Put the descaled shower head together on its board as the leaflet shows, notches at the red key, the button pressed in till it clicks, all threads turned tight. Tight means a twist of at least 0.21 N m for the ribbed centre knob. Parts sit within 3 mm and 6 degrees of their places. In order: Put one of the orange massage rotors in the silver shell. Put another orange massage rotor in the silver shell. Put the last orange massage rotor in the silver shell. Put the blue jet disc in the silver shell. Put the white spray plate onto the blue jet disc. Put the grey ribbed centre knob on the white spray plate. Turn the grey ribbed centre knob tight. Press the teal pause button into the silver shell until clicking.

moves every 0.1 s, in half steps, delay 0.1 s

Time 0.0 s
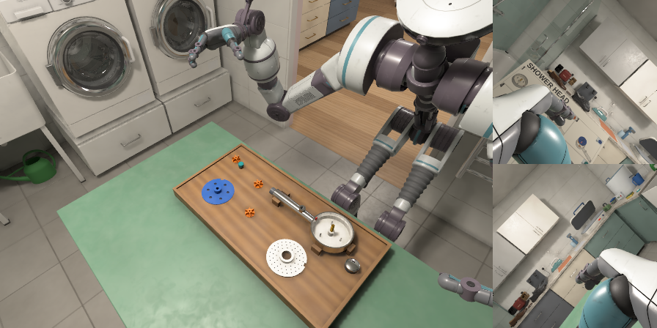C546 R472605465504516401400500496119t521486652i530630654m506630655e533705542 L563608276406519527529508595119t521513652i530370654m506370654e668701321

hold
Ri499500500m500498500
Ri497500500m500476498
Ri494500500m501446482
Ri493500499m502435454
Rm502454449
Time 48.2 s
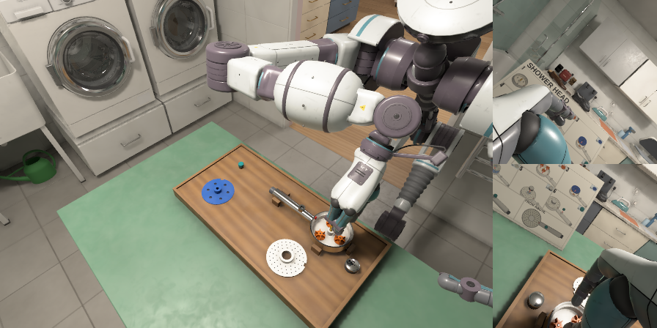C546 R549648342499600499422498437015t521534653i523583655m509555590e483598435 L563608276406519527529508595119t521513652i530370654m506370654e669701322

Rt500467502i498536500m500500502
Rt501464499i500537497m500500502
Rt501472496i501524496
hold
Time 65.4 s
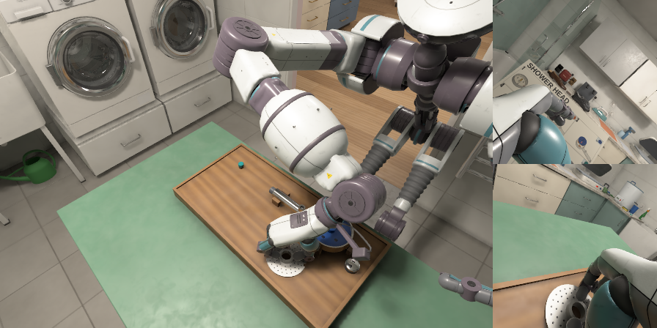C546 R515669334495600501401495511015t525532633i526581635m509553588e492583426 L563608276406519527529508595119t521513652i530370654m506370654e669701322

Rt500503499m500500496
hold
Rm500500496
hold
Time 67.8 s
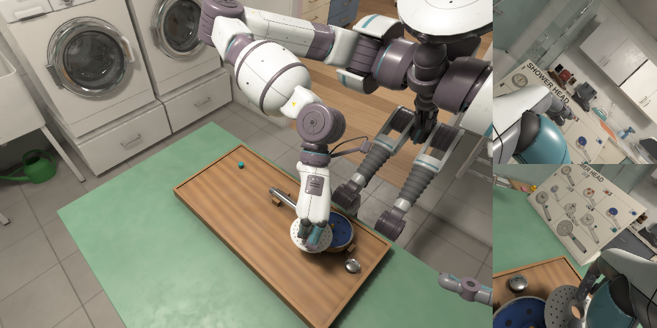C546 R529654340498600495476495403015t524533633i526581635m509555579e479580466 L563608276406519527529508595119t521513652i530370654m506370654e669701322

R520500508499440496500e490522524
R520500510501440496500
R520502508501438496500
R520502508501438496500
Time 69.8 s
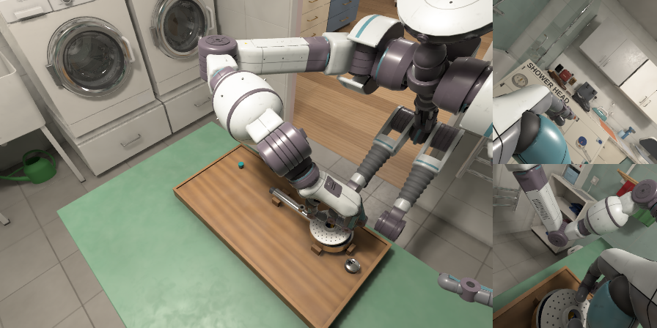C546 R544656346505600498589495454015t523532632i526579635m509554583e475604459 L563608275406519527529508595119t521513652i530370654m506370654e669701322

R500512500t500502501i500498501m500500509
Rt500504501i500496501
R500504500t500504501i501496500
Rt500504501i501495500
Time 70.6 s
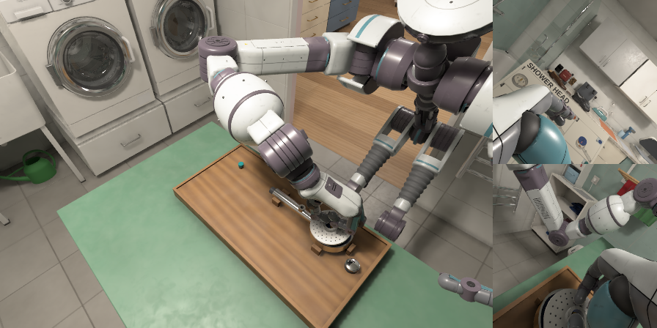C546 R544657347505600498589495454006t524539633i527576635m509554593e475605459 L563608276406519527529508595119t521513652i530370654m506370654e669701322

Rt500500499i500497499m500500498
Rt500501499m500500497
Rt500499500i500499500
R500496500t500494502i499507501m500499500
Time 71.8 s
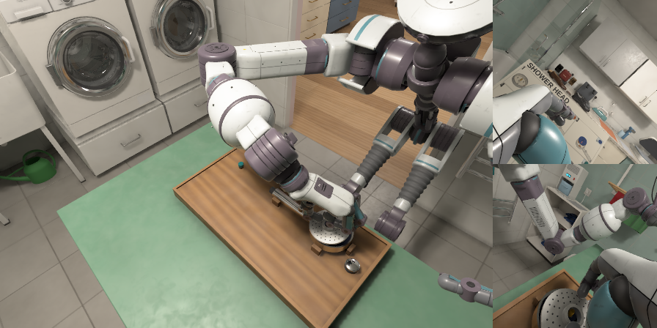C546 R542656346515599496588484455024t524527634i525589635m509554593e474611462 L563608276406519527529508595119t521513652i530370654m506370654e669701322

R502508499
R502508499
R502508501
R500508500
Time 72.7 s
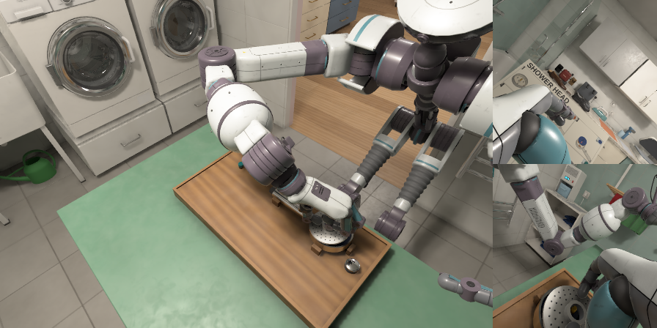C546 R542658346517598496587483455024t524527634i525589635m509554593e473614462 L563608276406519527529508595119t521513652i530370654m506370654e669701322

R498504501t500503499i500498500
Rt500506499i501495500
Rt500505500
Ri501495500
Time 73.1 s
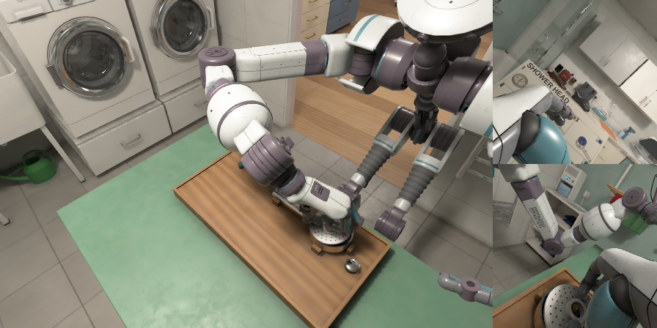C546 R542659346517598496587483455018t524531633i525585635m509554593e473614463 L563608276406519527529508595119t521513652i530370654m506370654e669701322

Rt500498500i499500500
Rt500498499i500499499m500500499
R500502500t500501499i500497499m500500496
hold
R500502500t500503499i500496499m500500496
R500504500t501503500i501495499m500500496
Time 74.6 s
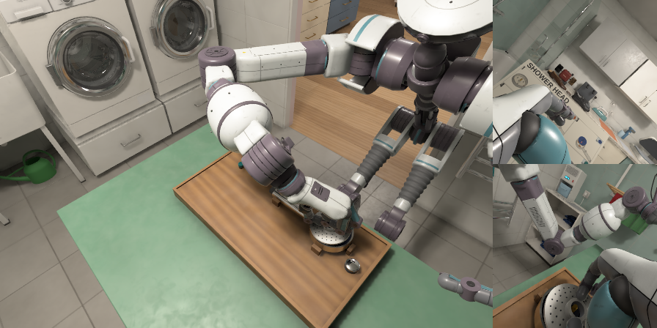C546 R542659346517598496587483455015t524533633i526582635m509555579e473614463 L563608276406519527529508595119t521513652i530370654m506370654e669701322

R502498501
R504496501501500504500
R506492500501500509500
R507490498502500513500
R509490499502500513500
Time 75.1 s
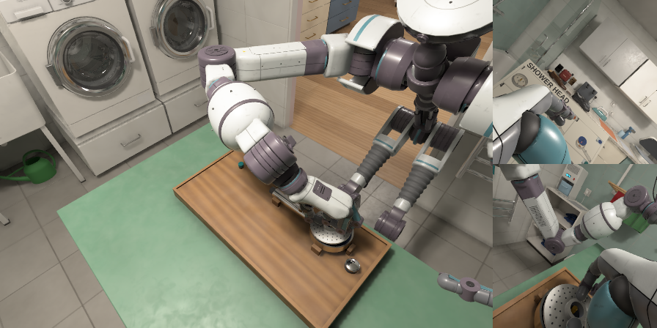C546 R542658346514599496588485455015t524533633i526582635m509555579e474612462 L563608276406519527529508595119t521513652i530370654m506370654e669701322

R509490499502502513500
R506490500501502511500
R504494499500500506500
R502498501
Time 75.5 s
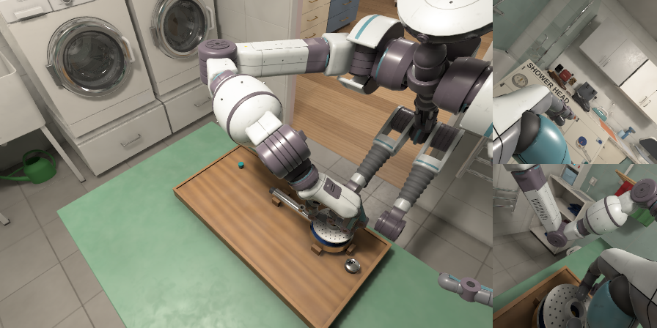C546 R544656346505600498588494454015t524533633i526582635m509555579e474607459 L563608276406519527529508595119t521513652i530370654m506370654e669701322

hold
hold
R500500500500502500500
R498504499500504500500
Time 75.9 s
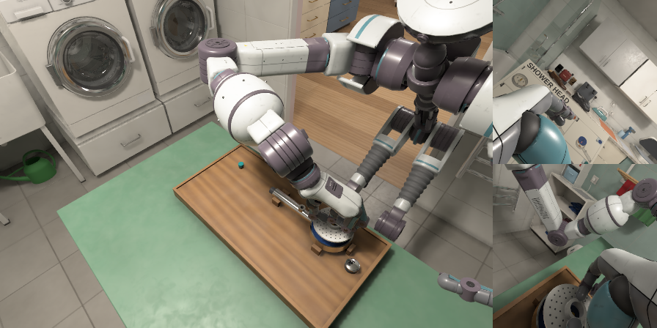C546 R544656346505600498589495454015t524533633i526582635m509555579e475606459 L563608276406519527529508595119t521513652i530370654m506370654e669701322

R496506499500506500500
R498510501
R499510502500502500500e499498504
R500510500e499498504
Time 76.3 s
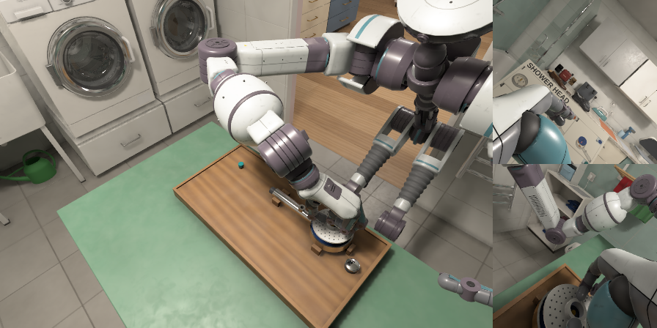C546 R544658346505600498587495451015t524533633i526582635m509555579e474606460 L563608276406519527529508595119t521513652i530370654m506370654e669701322

R501508498
R500508500
R499512502
R498510499
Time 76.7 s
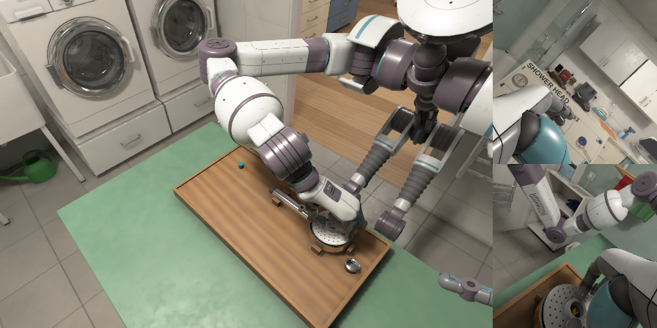C546 R544660346505600498587495451015t524533633i526582635m509555579e474607460 L563608276406519527529508595119t521513652i530370654m506370654e669701322

R500510500
R500510500
R500510500
R500506500
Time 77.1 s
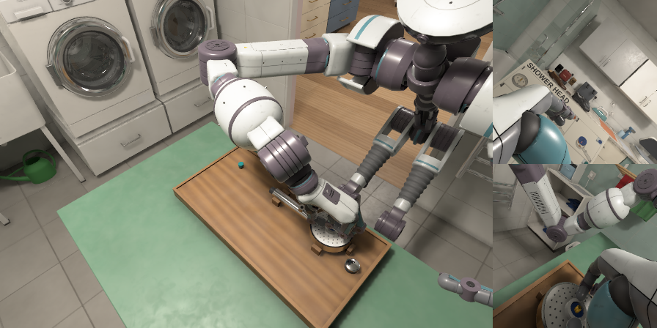C546 R543662346505600498587495451015t524533633i526582635m509555579e474608460 L563608276406519527529508595119t521513652i530370654m506370654e669701322

R500500500
hold
hold
hold
hold
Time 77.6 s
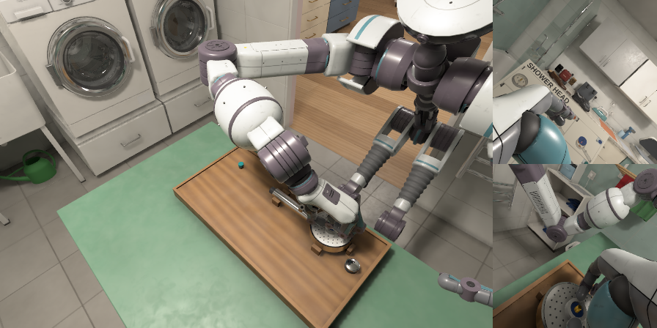C546 R543661346505600498587495451016t524533633i526583635m509555579e474608460 L563608276406519527529508595119t521513652i530370654m506370654e669701322

hold
Ri500497499
Rt500501500i500499500
Rt500499500i500501500
hold
Rt500499500i500501500
R501496498i500499500
R504480493500494500500t500498500i500502500
R507466483500486500500t500496500i500503500
R516472463500470500500t500497500m500499503
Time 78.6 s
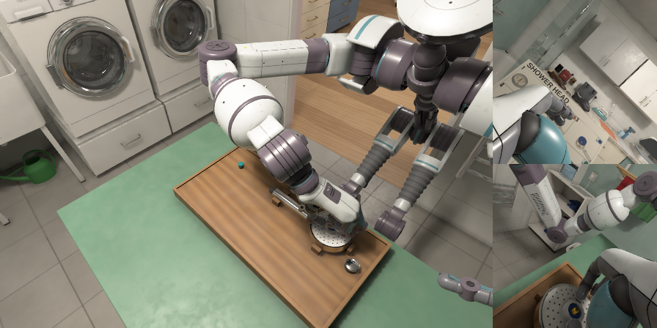C546 R544659345505600498588495454019t524531633i526585635m509555579e474608459 L563608276406519527529508595119t521513652i530370654m506370654e669701322

R523492444500456500500t500499500m500499507e529508400
R529506433502446501500i499501500m500498509
R527510433501444502500m500500508
R526512435499446502500m500501506
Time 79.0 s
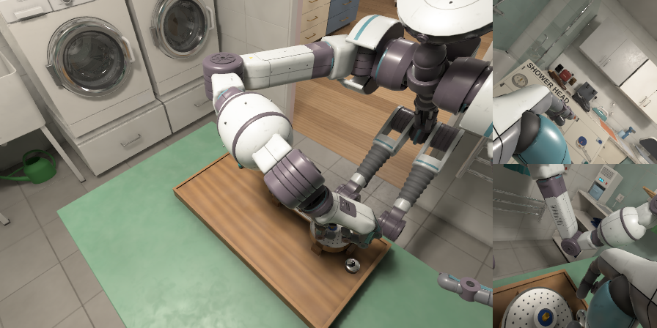C546 R548657334505600499599495484021t524529633i525587635m509553587e479609442 L563608275406519527529508596119t521513652i530370654m506370654e669701322

R527510439500450500500m500501504e557512390
R522510450502458501500e553502409
R516506461501468502500
R508504480499482502500m500500501
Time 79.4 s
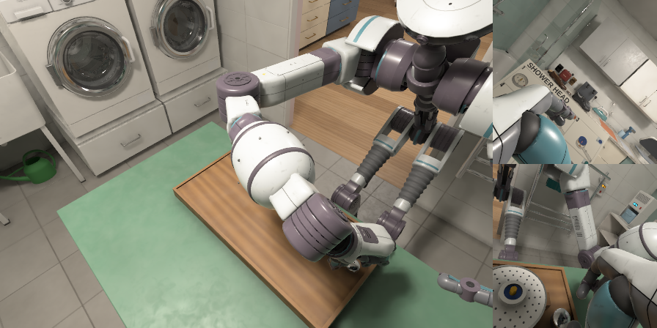C546 R553659323506600501598494517022t524529633i525587635m509554592e490613419 L563608275406519527529507596119t521513652i530370654m506370654e669701321

hold
hold
hold
R498508506499494502500
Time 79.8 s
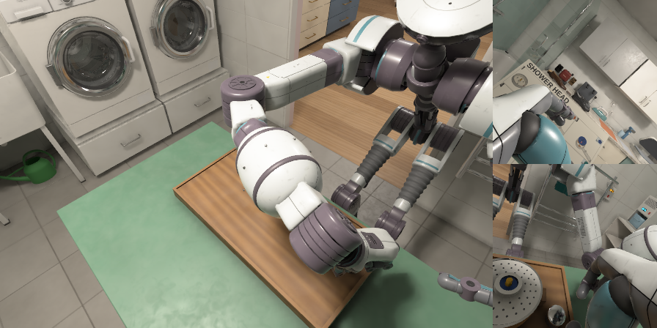C546 R554659321505600501597495522022t524529633i525587635m509554593e493613415 L563608276406519527529508595119t521513652i530370654m506370654e669701321

R498516514499486502500
R496526520500480500500
R496530520500480500500
R498534514502480501500e506512494
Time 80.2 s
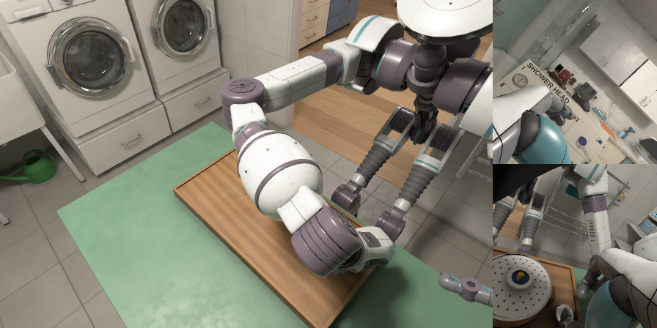C546 R553663324505600501595495532022t524529633i525587635m509554593e493615415 L563608276406519527529508595119t521513652i530370654m506370654e669701321

R500534506502482501500
R500528500500488500500
R500522500
R498510501
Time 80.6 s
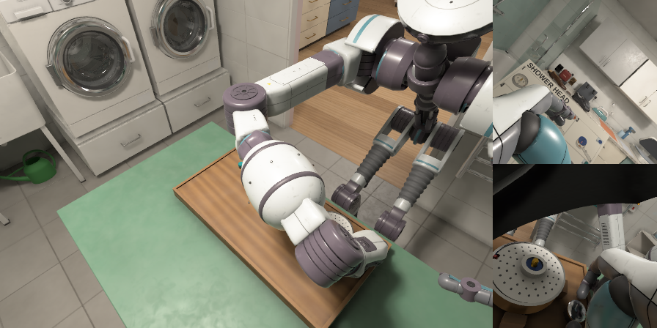C546 R553670326504600502591495542022t524529633i525587635m509554593e494618413 L563608275406519527529508596119t521513652i530370654m506370654e669701322

R499504502
hold
hold
hold
R500502500
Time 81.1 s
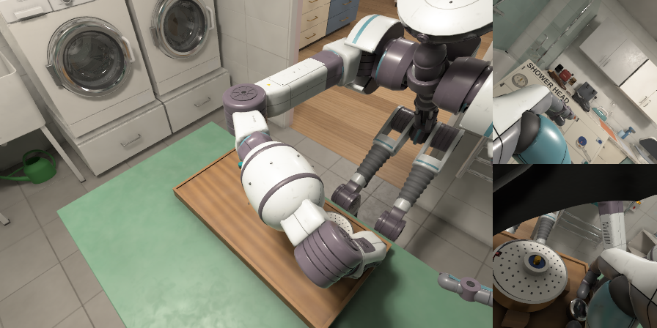C546 R553671326504600502591495541022t524529633i525587635m509554593e494619413 L563608276406519527529508595119t521513652i530370654m506370654e669701322

R500504500
R500506500
R500500500
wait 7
R499502498t500501501i500499500
Rt500504500i500495500
Rt500504500i501495500
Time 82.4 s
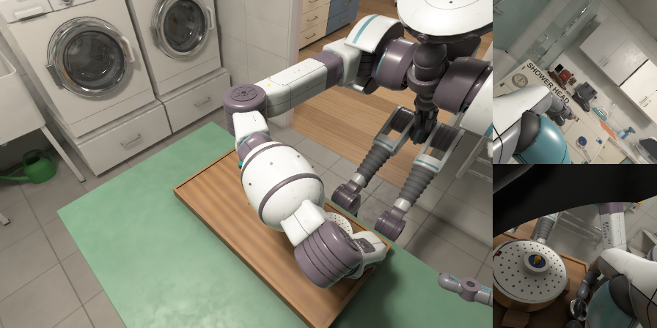C546 R553671326504600502591495541021t524529633i525587635m509554593e494619413 L563608276406519527529508595119t521513652i530370654m506370654e669701322

Rt500504500i501495500
R500502500i501495500
Rt500501500i500499500
R500502500t500500499i500498499m500500499
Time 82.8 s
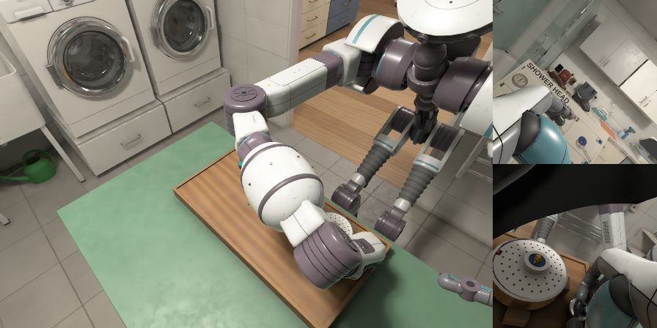C546 R553671325504600502591496541015t524532633i526582636m509554593e494619413 L563608276406519527529508595119t521513652i530370654m506370654e669701322

Rt501504498i501495497m500500496
Rt501507498i501492497
Ri501493497m500500496
Rt500508498i501492498m500500496
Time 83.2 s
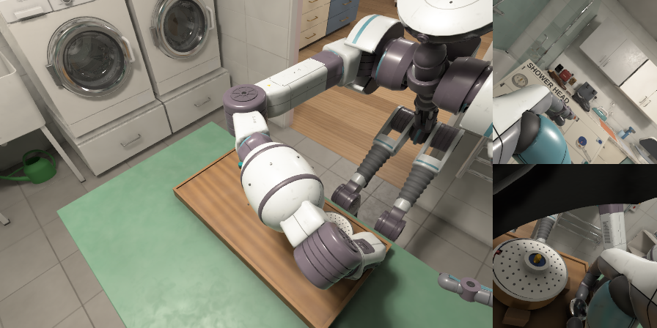C546 R553671325504600502591496541014t525533633i526580635m509554590e494620413 L563608276406519527529508595119t521513652i530370654m506370654e669701322

Rm500500496
Rm500500496
R500500500m500500496
R500486500
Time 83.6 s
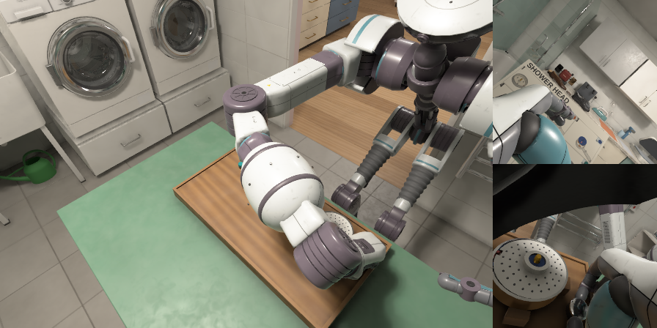C546 R553671325504600502591496541013t524534633i526580635m509555585e494619413 L563608276406519527529508595119t521513652i530370654m506370654e669701322

R500464500i502491497m500500496
R499438504500496500500e500466500
R496424511500488500500e503456497
R489438528501470502500m500501499e506464494
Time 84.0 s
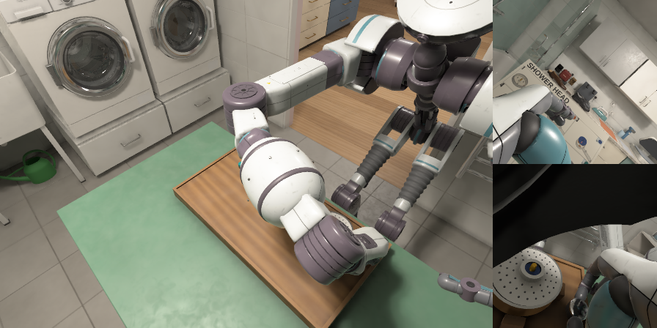C546 R553664326504600502590495542013t524534633i526580636m509555580e494616413 L563608275406519527529508595119t521513652i530370654m506370654e669701322

R485466543502454501500e502482499
R480490552502444501500e499482502
R479498554502442501500e498462506
R479500554502440501500e503440505
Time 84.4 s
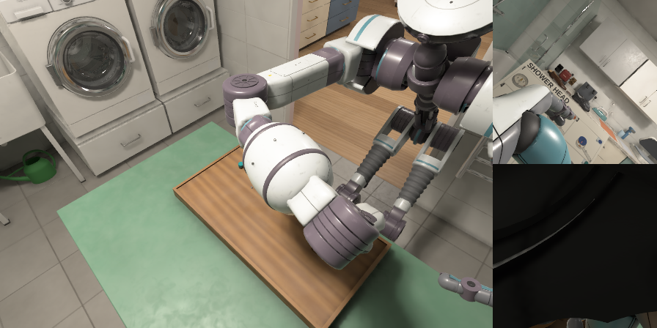C546 R550656334504600502575496566013t524534633i527580636m509556579e495611413 L563608276406519527529508595119t521513652i530370654m506370654e669701322

R482500553504442501500e503432509
R486502546504452501500e506434506
R489510534504464501500e505448506 Le502500501
R492508519502478501500e506464502
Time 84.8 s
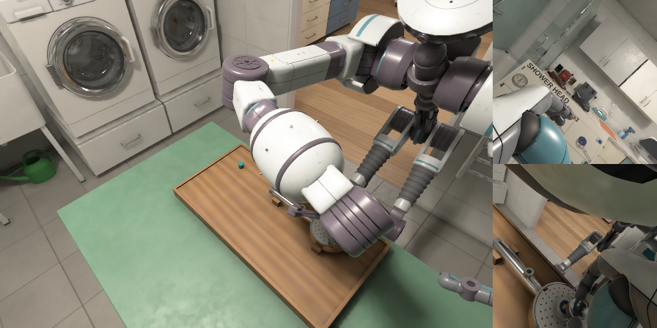C546 R546655344502600504544496590013t524534633i527580636m509556579e495598416 L563608276406519527529508595119t521513652i530370654m506370654e669701322

Re502484501
R499500502
hold
hold
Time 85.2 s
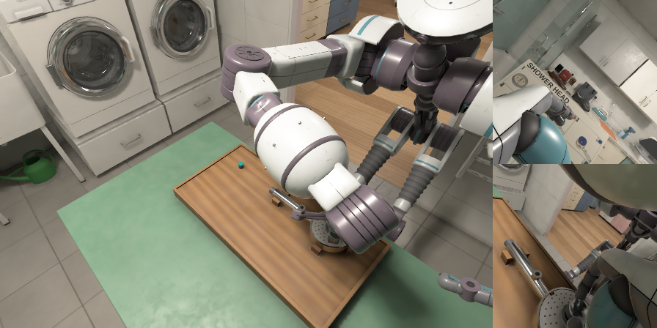C546 R545657347502600505535495593013t524534633i527580636m509556579e495594416 L563608275406519527529508595119t521513652i530370654m506370654e669701322

R500504500
R501508502e501490502
R501512502e504482501
R501510502e506476500
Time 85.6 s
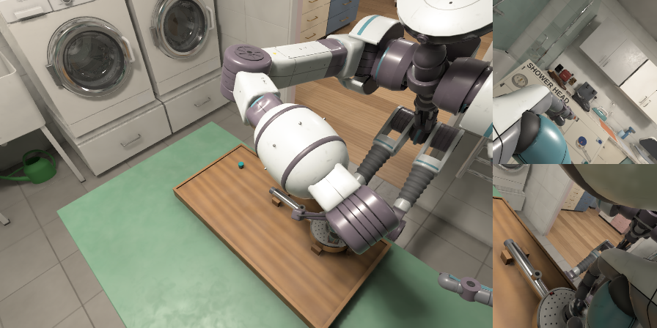C546 R545657347502600505535495593013t524534633i527580636m509556579e495593416 L563608276406519527529508595119t521513652i530370654m506370654e669701322

hold
R500500500e501502498
Re498508499
hold
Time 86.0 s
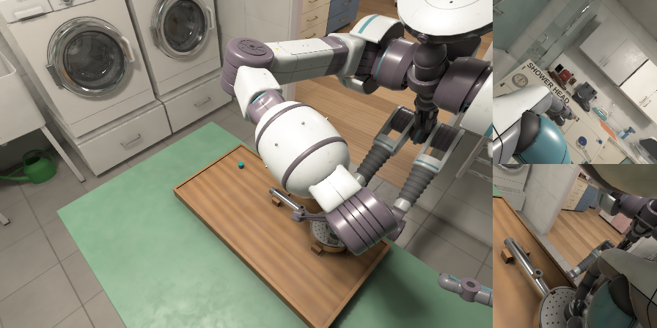C546 R545658347501600505535495593013t524534633i527580636m509556579e496591416 L563608275406519527529508595119t521513652i530370654m506370654e669701322

hold
Rt502507497
hold
R502500501500502500500
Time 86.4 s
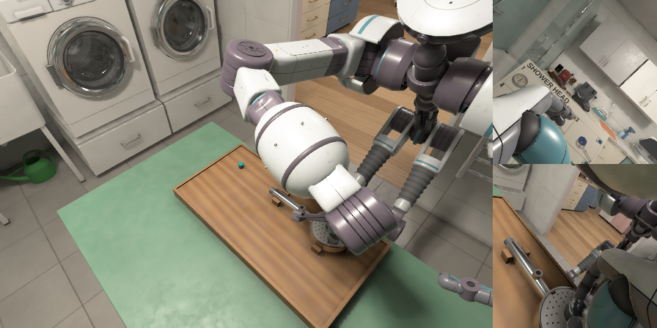C546 R545658347501600505535495593013t524534633i527580636m509556579e496591416 L563608276406519527529508595119t521513652i530370654m506370654e669701322

R500500500500516500500
R500500500500536500500
R498500499500562500500e473502540
R499500498498584499500
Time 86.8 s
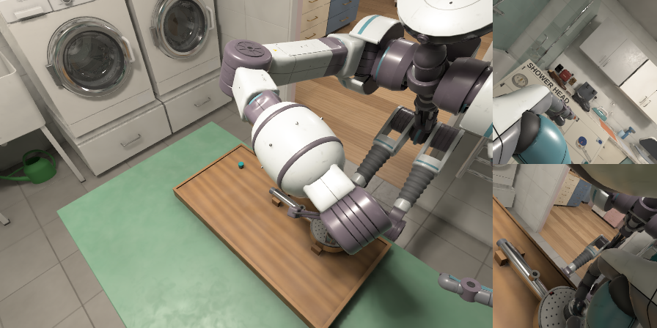C546 R545658347502600505546495589013t525534633i527580636m509556579e494592418 L563608275406519527529508595119t521513652i530370654m506370654e669701322

R498500499498600499500e455494580
R496500499498610499500
R496500499498614499500e452484611
R496500501497616497500e456472623
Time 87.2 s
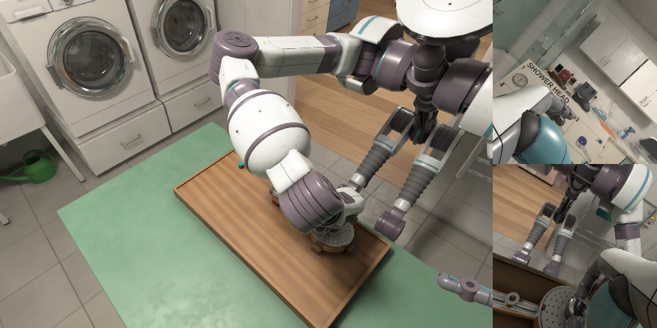C546 R545658346503600503591496541013t525534633i527580636m509556579e486591432 L563608276406519527529507595119t521513652i530370654m506370654e669701321

R496500501496616499500e469454620
R495500503496612499500e482444614
R495500503496598499500e499430594
R497500503494580498500e515418567
